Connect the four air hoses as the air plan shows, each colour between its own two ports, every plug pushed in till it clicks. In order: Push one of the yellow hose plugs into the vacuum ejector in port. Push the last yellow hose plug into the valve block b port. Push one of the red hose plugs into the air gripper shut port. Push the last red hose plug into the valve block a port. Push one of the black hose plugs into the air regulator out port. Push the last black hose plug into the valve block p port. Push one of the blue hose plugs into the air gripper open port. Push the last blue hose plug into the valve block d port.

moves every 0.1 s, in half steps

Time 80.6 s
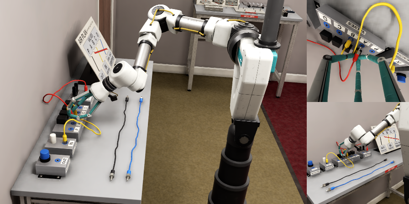C528 R432700590427568502497500400007t500481699i505504698m496504698e519616665

R503506497494504503500
R500510497
R496510498
R492508497t500511497m511492495e496502496
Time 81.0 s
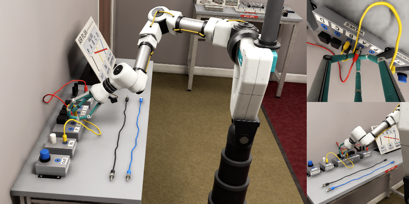C528 R431701590426568502495497400007t500481699i505504698m496504698e519618665

R492508497
R492504497
R494502497
R503502497499502511500
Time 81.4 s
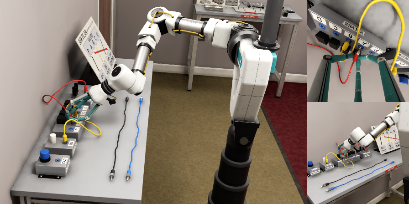C528 R430703590426568502495497400007t500481699i505504698m496504698e518618664

R513504499500502524500
R521506500501500537500
R528508499502500544500t500513497i486491494m513491494
R529510496501500545500t500514496i484490493m515490493e519584509
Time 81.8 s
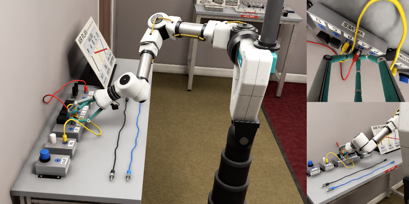C528 R431703590416554502495497400007t500481699i505504698m496504698e520626666

R526510496499500541500t500516495i482488491m517488491e524588508
R519508497499500528500e521566508
R511504498501500516500e514538506
hold
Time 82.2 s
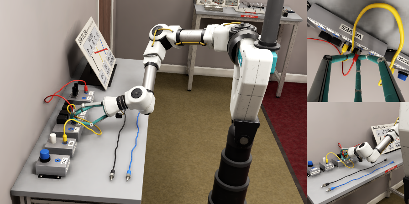C528 R434703590407538503496496400007t500481699i505504698m496504698e523638666

hold
Rt500511497i488492495m511492495
R503500497t500513496i485490493m514490493
R503504497500500497500t500515495i483489492m516489492
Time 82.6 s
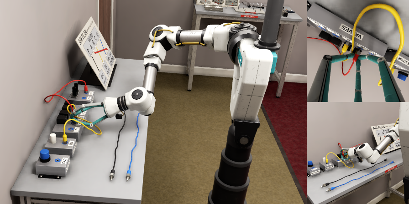C528 R434703590407537503496497400007t500481699i505504698m496504698e523638666

R501508499t500516495i482489491m517488491
R501512499
R501514499500500497500
R503514497
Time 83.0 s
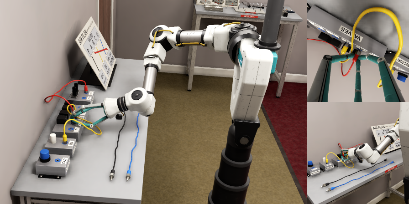C528 R434705590408538503496497400007t500481699i504504698m496504698e523639666

hold
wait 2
R503502497t500514496i485490493m515490493
R501498499t500508498i497497497m504497497
R499490501501500489500t500501500i510504500m491504500
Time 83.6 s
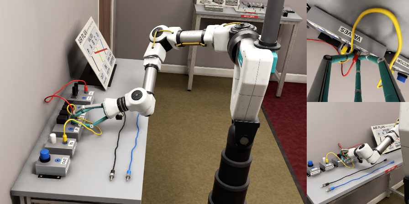C528 R434705590408538503496497400008t500481699i504504698m495504698e523639666

R497482503500498476500t500497500i514507501m486507501
R494474505499498455500t500497501i515506502m485506502e495420518
R491474508499498436500t500497501e489392512
R488476505501498424500t500499501i502501501m498501501
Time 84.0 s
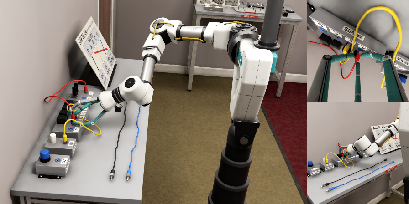C528 R434704591418557502496498400031t500479700i520511699m480511699e522628668

R489482502500498419500
R487486501500498416500i498499500m502499500e474416462
R486490499498498418500e466440442
R489496497498498423500e462464432
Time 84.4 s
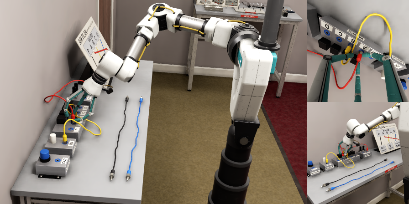C528 R433704592453588502496500400030t500479700i519511700m481511700e517613662

R492496494498498435500
R496500493500498449500
R497496494500498462500
R502498496501500477500
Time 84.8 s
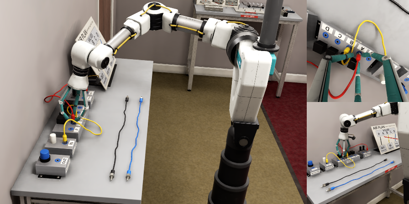C528 R433704592484599500498500400030t500478700i518511700m482511700e512610651

hold
Rt500500499
R503498500500500500500
hold
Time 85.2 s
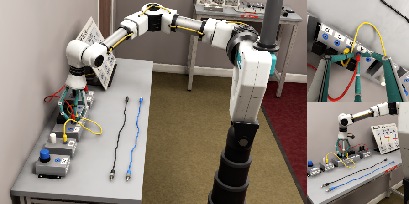C528 R433704592489599500497500400029t500479699i518511700m482511700e511610649

hold
R503500497t500501501i497498500m503498500
Rt500507501i492496500m508496500
R504500499501500499500t500511500i490494500m510494500
Rt500504499i495497499m505497499
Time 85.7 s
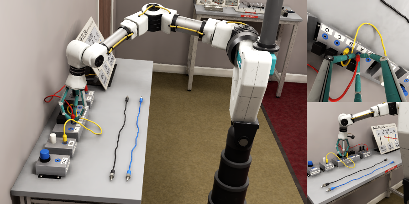C528 R433705592489599500497500400014t500486700i511507700m489507700e511610649

Rt500512495i484490493m516491493
R503502497t500523491i471483486m529483486
R503512497t500529488i464479480m536479480
R503526497
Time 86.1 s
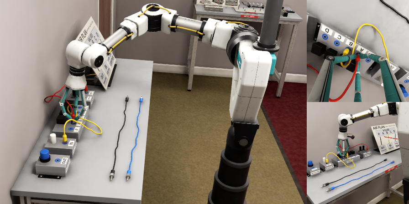C528 R434705592489599500497500400008t500489698i510506699m491505699e510611648

R501538499m535480481
R501546499t500526489
R503546500
R503540500
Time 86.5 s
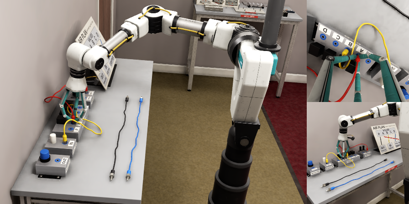C528 R434707591489599500498500400008t500489698i509505698m491505698e510613648

hold
R500536500
R501520501
R503504500
